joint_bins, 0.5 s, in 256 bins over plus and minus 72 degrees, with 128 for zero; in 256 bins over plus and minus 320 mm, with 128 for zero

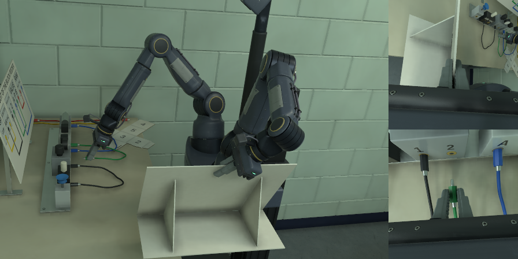R joints -14 46 -12 103 118 -14 61, 562 -151 902, 45 2 -90, 2 -100 -1, 13. L joints 34 -7 -39 91 31 93 111, 242 489 1201, 56 -43 -71, -3 -87 50, 3. Torso joints 564. Base. Camera 612 1435 1788, -26 -87 -42, -96 24 10

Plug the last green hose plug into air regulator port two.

130 131 130 123 129 126 127 0 128 128 128 128 128 128 128 1 128 128 128 128
